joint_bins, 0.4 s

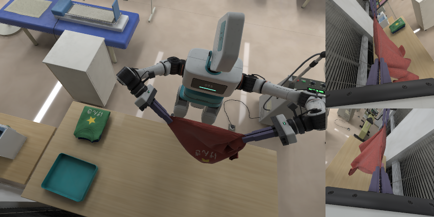R joints 107 44 -49 74 -61 92 -56, 500 -160 1356, 29 80 -53, 87 2 50, 3. L joints 138 53 -99 78 -34 75 -68, 494 169 1356, 33 -78 -54, -87 -2 -50, 5. Torso joints 347. Base. Camera 827 -117 2100, -44 -10 -89, -27 96 2

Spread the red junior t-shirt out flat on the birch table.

128 128 128 128 128 128 128 10 128 128 128 127 128 129 127 12 128 128 128 128
